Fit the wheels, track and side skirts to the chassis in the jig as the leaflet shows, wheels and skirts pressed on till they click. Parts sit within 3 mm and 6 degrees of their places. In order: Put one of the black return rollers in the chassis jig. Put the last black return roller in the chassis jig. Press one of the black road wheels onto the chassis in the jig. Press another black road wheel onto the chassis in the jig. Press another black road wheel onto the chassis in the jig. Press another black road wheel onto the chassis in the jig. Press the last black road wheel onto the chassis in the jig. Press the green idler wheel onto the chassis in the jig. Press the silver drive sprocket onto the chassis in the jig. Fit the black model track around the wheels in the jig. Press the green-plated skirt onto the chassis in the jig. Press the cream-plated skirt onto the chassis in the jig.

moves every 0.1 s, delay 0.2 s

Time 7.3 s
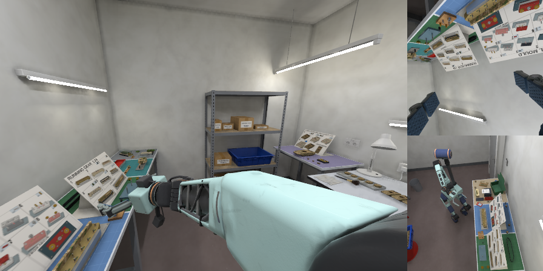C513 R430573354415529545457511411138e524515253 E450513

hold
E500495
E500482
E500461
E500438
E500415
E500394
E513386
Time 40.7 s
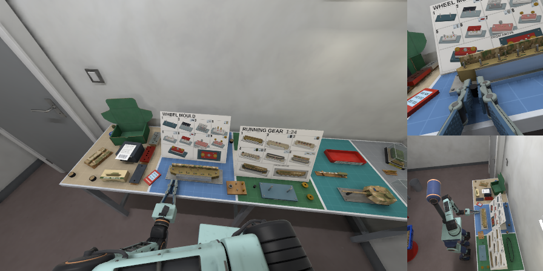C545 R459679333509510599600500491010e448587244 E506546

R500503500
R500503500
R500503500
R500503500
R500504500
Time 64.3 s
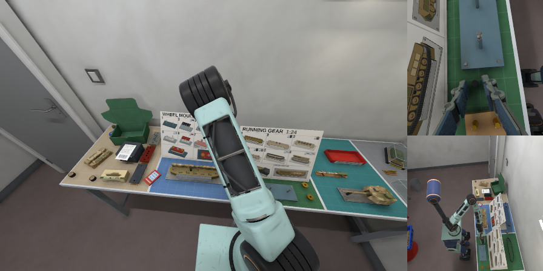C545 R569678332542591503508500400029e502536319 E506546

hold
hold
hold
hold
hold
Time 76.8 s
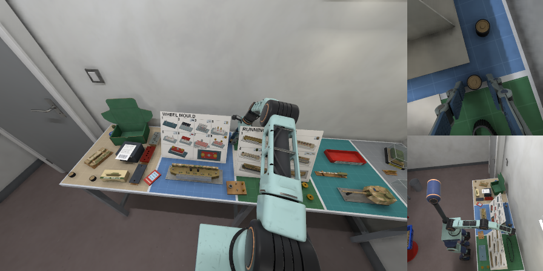C545 R554676416469595504513500599044e561566339 E506546

hold
hold
hold
hold
R501486501
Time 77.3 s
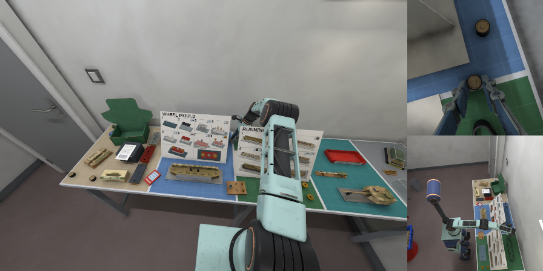C545 R554676416469595504513500599027e561566339 E506546

R502471501
R502456500
R502447500
R502442501
R502441501
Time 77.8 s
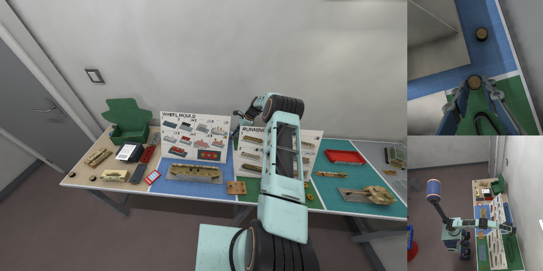C545 R554665417469595505513499599027e561559337 E506546

R500441500
R499439499
R498439498
R497440497e492482491
R493444489
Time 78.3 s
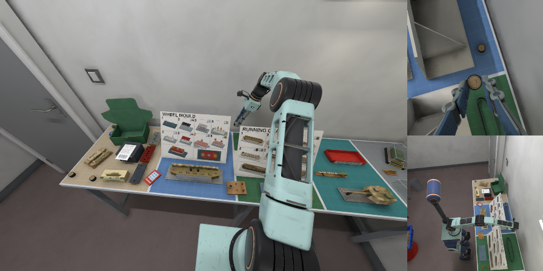C545 R555632416470595505513499599027e559544330 E506546

R488448481499502500500
R483464471499514500500
R479481464499526499500
R475493455499531499500
R473499450498531499500
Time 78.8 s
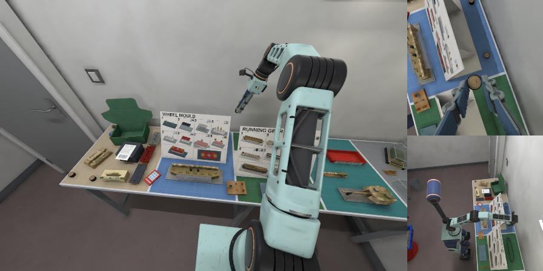C545 R550604408470595507522500598027e553526318 E506546

R471505448498530499500
R469508447498530499500
R467512449498531499500
R466517453497531499500
R464524459498527499500
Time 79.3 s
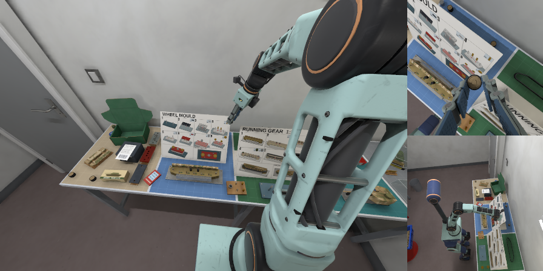C545 R534604381480595522573499569027e540504286 E506546

R463529463499521500500
R462534468500518500500
R461538473500516500500
R461541477500515500500
R463542480501515501500
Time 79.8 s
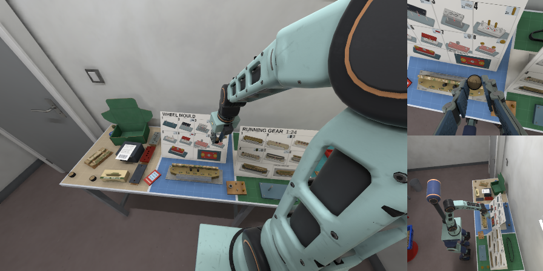C545 R515618360493596528596499529027e534500271 E506546

R462543480501516501500
R463543480501515501500
R468542483501513500500
R476539487501510500500
R486533493501506501500
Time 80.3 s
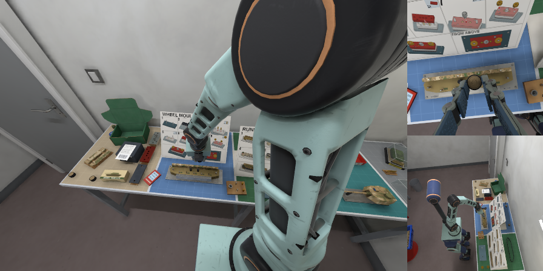C545 R493642348500595530600499501027e518505282 E506546

R495527497
R500516499
R500505500500500500500
hold
hold
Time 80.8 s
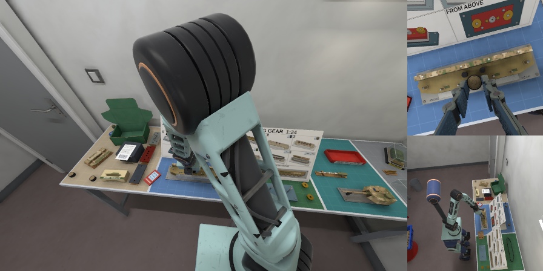C545 R486658344503595531600500491027e499513286 E506546

R500505501
R500511500
R500511500
R500508500
R500506500
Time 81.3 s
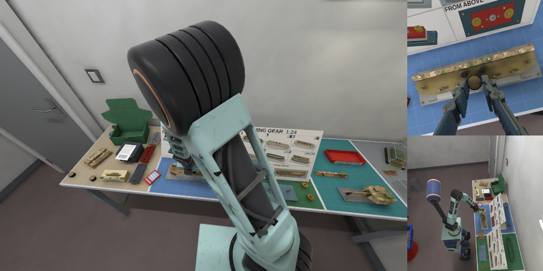C545 R486661344503595531600500491027e496515287 E506546

R500505500
R500504500
R500504500
R500502500
hold
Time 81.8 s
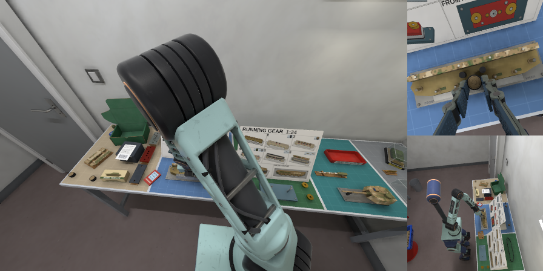C545 R486664344503595531600500491027e493518288 E506546

hold
R500503500
R500507500
R500508501
R500507501
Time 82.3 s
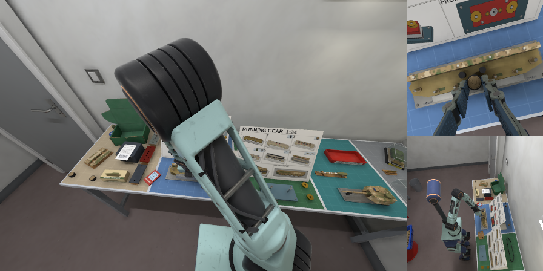C545 R486665344503595531600500491027e492518289 E506546

R501506501
R500508501
hold
R500507501
R501503501
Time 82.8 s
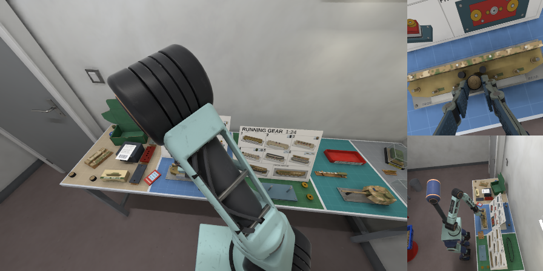C545 R486667345502595531600500491027e489520289 E506546

R501499501
R501498501
hold
hold
R500500500500500500500
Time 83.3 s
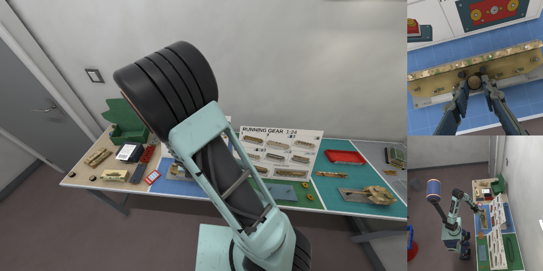C545 R486666344502595531600500491027e491519289 E506546

hold
hold
hold
R500500500500500500510
R500500500500500500508
hold
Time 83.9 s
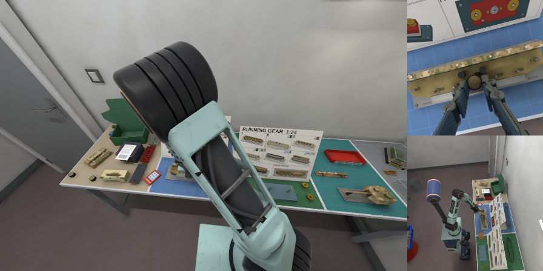C545 R486666344502595531600501491027e491519289 E506546

hold
hold
hold
R500487500500500499500
R502473501500499499510
R506463503500492500500
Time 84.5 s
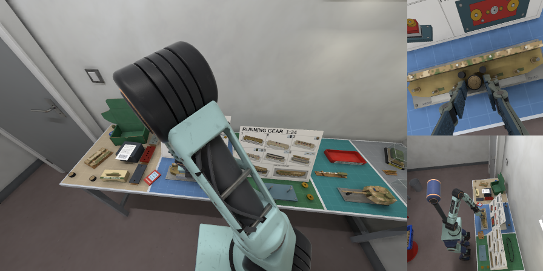C545 R486666344502595531600500491035e491519289 E506546

R512459507500485500500
R519455514500483500500
R525453518501486501500e557480483
R530455523502492501500e543485477
R532459525503497501500e531490478
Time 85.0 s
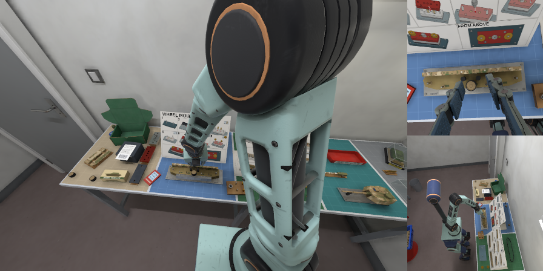C545 R493643349496595532599500512045e516506284 E506546

R533461527503499501500
R534460527504500500500
R535460528504500500500
R534462530504500500500
R533466534504499501500
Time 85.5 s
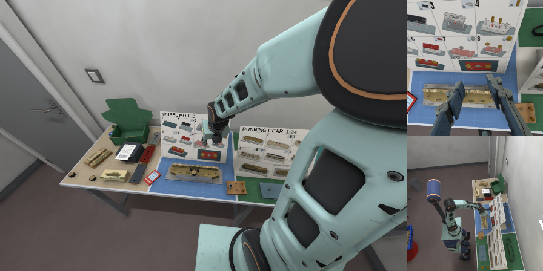C545 R511620363493592538599500517045e533500272 E506546

R532471538504497501500
R528479539503487500500
R522486538502477500500e514507530
R520490541501471500500
R521493545501468500500
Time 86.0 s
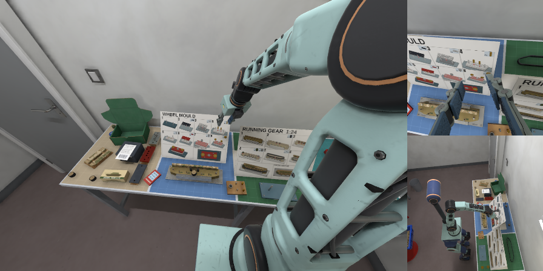C545 R528604382487590541595500530045e537500274 E506546

R518497548501466500500
R517499549501467501500
R515502546501468501500
R514505541502469500500
R511513536502473500500
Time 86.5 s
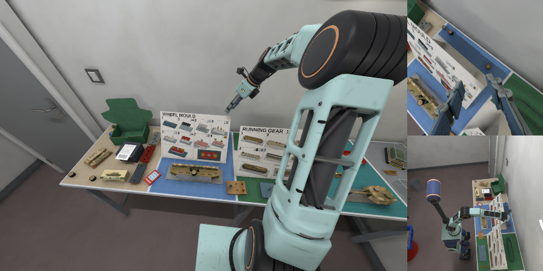C545 R538601407465590525561501580045e551513302 E506546

R508524533501479500500
R504537526501486500500
R498549517
R494555510
R493555506
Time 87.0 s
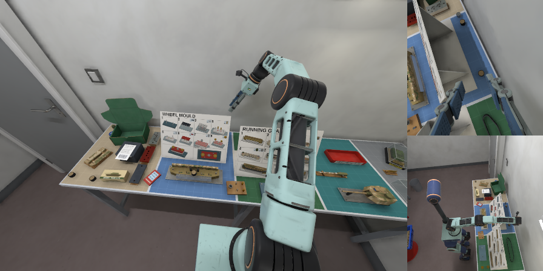C545 R543614424457590510524501597045e560543329 E506546

R494548504
R496536503
R498521502
R499508500
hold
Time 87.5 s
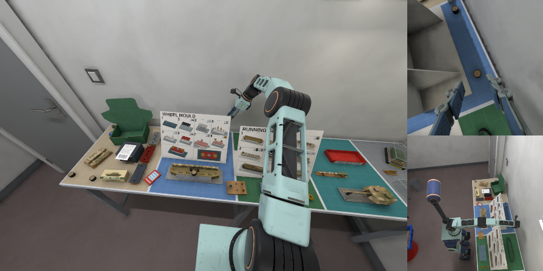C545 R540638427457590511525500597045e560554335 E506546

R500499500
hold
R498507501
R494517502
R491528503
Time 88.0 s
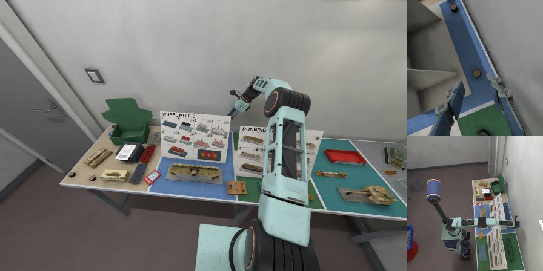C545 R540640427458590511525500597045e560554335 E506546

R488535503
R487539503
R487540503
R489536503
R490529502
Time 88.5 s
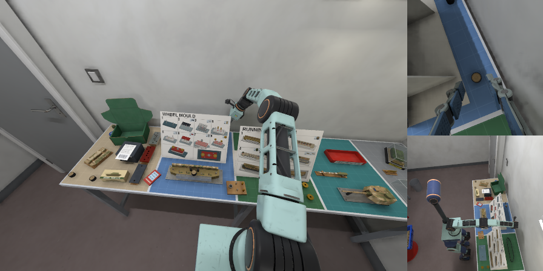C545 R534657429457590511525500597045e558563339 E506546

R493518502
hold
hold
hold
hold
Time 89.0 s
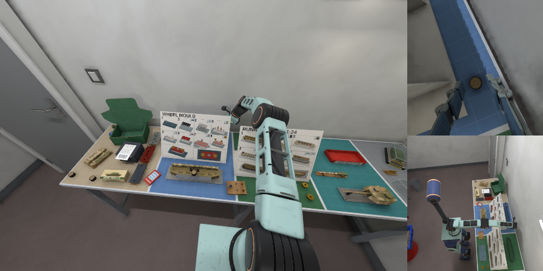C545 R531668430457590511525500597045e556571342 E506546

R500510499
R500519499
R500521500
R500517500
R500509500
